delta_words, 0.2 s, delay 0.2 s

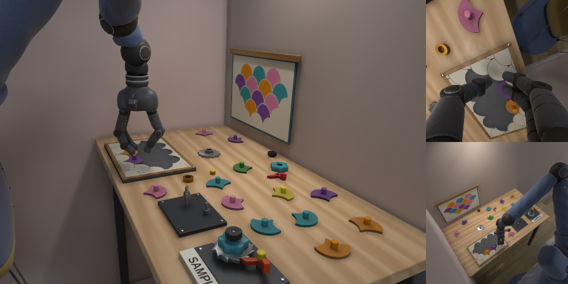R -204 317 900, -2 100 4, -100 -2 3, 19, tips 0 -21 176, 15 20 178, -15 20 178. Base. Camera 395, 1 32 95, 100 -2 0

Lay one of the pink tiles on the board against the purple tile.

R right 35 near 66 tipnear 2 cw 31 open 1t500500500i500499500m500499500 B500500500
